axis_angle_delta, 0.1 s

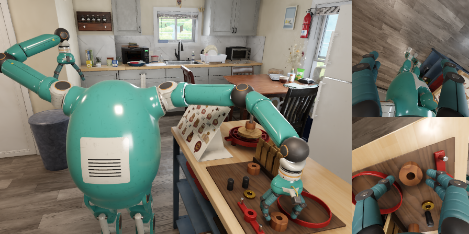R -383 -594 55, 0 0 -100, 6 100 0, 67, tips 0 -43 146, 12 41 147, -12 41 147. L 323 324 338, 0 0 -100, 64 -77 0, 126, tips 0 75 145, 12 -74 147, -12 -74 147. Base. Camera -942 -246 605, 93 -2 -36, -2 -100 1

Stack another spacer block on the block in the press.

right position: 0.0 0.0 -1.6; rotation: -0.40 0.90 0.17 0.1; gripper: 5.7; thumb: 0.0 0.4 0.0; index: 0.0 -0.4 0.0; middle: 0.0 -0.4 0.0
